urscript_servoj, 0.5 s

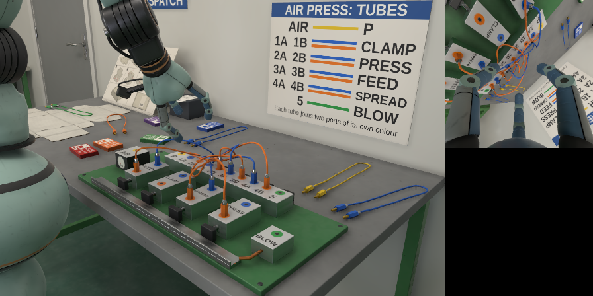R joints 68 10 142 77 42 -139, 246 -269 185, 59 4 -80, 80 4 60, 74, tips 0 -47 152, 38 22 152, -38 22 152. Torso joints 292. Base. Camera -382 -778 406, 78 52 -34, 55 -83 0
servoj([1.1955, 0.1804, 2.4789, 1.3515, 0.7301, -2.4227])
rq_move(123)
set_thumb([0.000, -0.047, 0.152])
set_index([0.038, 0.022, 0.152])
set_middle([-0.038, 0.022, 0.152])
set_torso([0.292])
set_base([0.000, 0.000, 0.0000])

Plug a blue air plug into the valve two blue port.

rq_move(0)
set_thumb([0.000, -0.082, 0.147])
set_index([0.071, 0.041, 0.147])
set_middle([-0.071, 0.041, 0.147])
set_base([0.000, 0.000, -0.0004])
